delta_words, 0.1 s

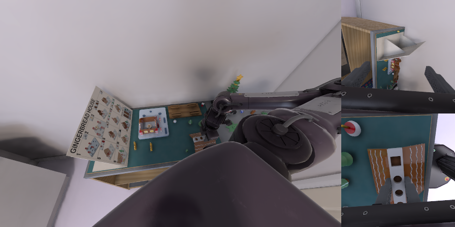R 200 611 299, 0 100 0, 19 0 -98, 25. L -476 347 -178, 3 50 87, -9 -86 50, 110. Base. Head -38 52. Camera 712, 0 79 62, 100 0 0

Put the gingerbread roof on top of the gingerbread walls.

R left 17 up 29 away 6 ccw 8 close 25 L near 1 B500500500
